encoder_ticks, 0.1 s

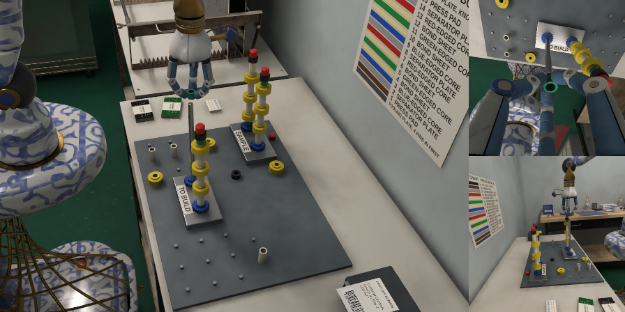R joints -7 6 -13 110 1 64 100, 437 -36 320, 0 -1 -100, -28 -96 1, 11, tips 0 -9 146, 13 7 146, -14 9 146. Torso joints 509. Base. Camera 313 -898 913, 19 72 -67, 97 -22 4
1972,2117,1902,3299,2061,2775,3181,11,0,-9,146,13,7,146,-14,9,146,509,0,0,2048

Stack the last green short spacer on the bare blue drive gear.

1973,2121,1902,3309,2064,2764,3178,0,0,1,141,0,1,139,0,1,139,509,0,0,2048
